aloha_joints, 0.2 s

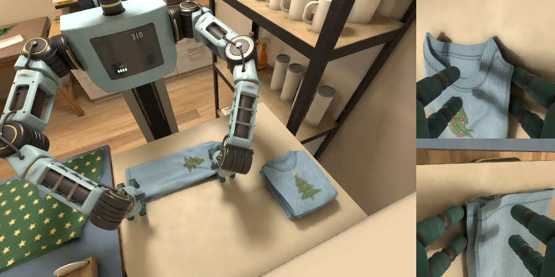R joints 71 30 -86 68 -83 102 43, 449 -174 28, -50 3 -87, -87 5 50, 46, tips 18 -29 130, 19 33 131, -19 33 131, -19 -29 130. L joints 86 16 -113 56 -63 93 33, 468 135 28, -50 3 -87, 87 -5 -50, 47, tips 18 30 130, 19 -33 131, -19 -34 131, -19 30 130. Torso joints 653. Base. Camera 797 -22 643, -58 22 -78, 43 90 -7
[1.498, 0.278, -1.971, 0.985, -1.095, 1.615, 0.574, 0.43, 0.018, 0.030, 0.130, 0.019, -0.033, 0.131, -0.019, -0.034, 0.131, -0.019, 0.030, 0.130, 1.245, 0.517, -1.498, 1.191, -1.454, 1.773, 0.747, 0.41, 0.018, -0.029, 0.130, 0.019, 0.033, 0.131, -0.019, 0.033, 0.131, -0.019, -0.029, 0.130, 0.653, 0.000, 0.000, 0.000]

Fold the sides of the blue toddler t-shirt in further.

[1.490, 0.265, -1.972, 0.958, -1.095, 1.620, 0.561, 0.50, 0.018, 0.037, 0.131, 0.019, -0.035, 0.131, -0.019, -0.035, 0.131, -0.019, 0.036, 0.131, 1.243, 0.505, -1.501, 1.166, -1.455, 1.772, 0.733, 0.51, 0.018, -0.039, 0.131, 0.019, 0.034, 0.131, -0.019, 0.034, 0.132, -0.019, -0.038, 0.131, 0.652, 0.000, 0.000, 0.000]
